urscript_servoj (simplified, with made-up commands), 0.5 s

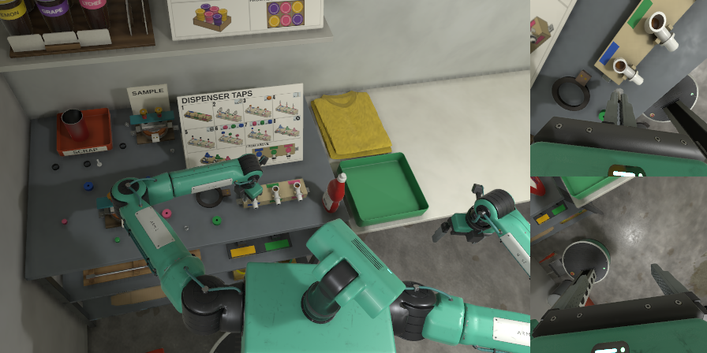R joints 53 111 -37 134 -69 94 -151, 307 -464 340, 0 0 -100, 0 -100 0, 110. L joints 75 39 -89 107 -106 85 23, 546 148 102, 5 1 -100, -72 -69 -4, 5. Torso joints 726. Base. Camera -196 209 1453, 52 -8 -85, 0 -100 10
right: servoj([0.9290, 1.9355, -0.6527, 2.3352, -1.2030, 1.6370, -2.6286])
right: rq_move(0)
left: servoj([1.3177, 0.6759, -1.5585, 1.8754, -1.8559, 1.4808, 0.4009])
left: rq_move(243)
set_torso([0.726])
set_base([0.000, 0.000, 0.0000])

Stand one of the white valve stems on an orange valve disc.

right: servoj([0.9299, 1.9365, -0.6522, 2.3365, -1.2017, 1.6370, -2.6279])
left: servoj([1.3431, 0.5775, -1.5478, 1.7859, -1.8717, 1.4968, 0.4131])
left: rq_move(255)
set_base([0.000, 0.000, 0.0004])
